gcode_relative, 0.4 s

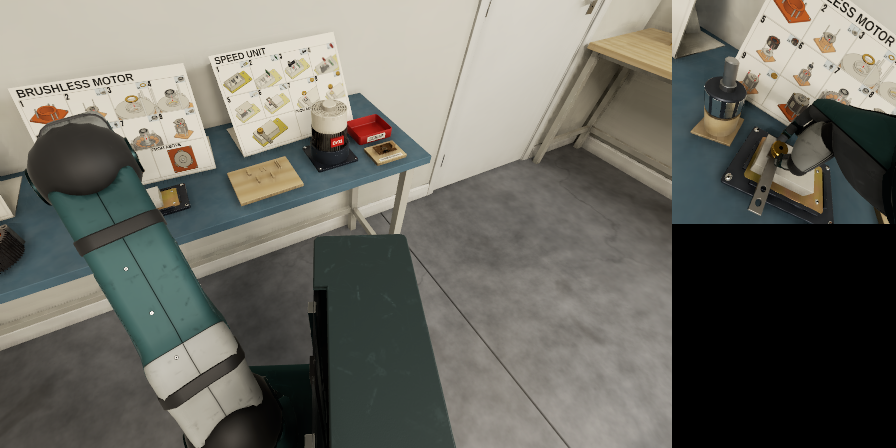R 470 -551 62, 21 4 -98, 33 -94 3, 7, tips 6 32 123, 17 63 125, 7 45 62. Base. Head -92 48. Camera -63 94 641, -2 -67 -74, -100 4 0

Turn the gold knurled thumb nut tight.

G91 G1 X0.2 Y0.0 Z-0.4 A0.7 B-1.7 C-2.5 S0.0
M100 (thumb) 1.6 0.5 -0.2
